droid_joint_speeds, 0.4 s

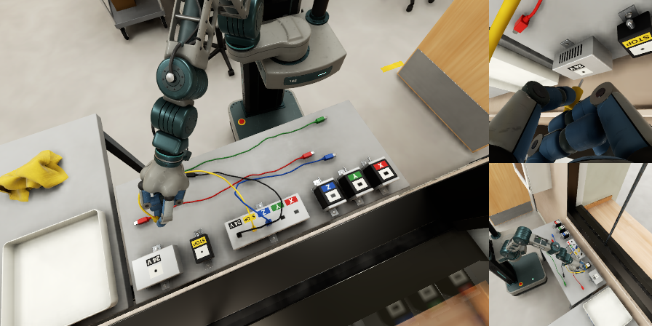R joints 89 -56 30 99 7 8 -46, 533 -517 147, 51 -47 -72, 86 28 42, 7, tips 0 -5 156, -17 0 122, 0 21 159, 23 0 94. Torso joints 517. Base. Camera 692 -316 717, -38 7 -92, 27 96 -4

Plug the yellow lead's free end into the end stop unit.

[0.00, -0.20, 0.20, -0.17, -0.03, -0.10, -0.90, 1.00, 0.000, 0.000, 0.000, 0.000, 0.000, 0.000, 0.000, 0.000, 0.000, 0.000, 0.000, 0.000, 0.003, 0.000, 0.000, 0.000]
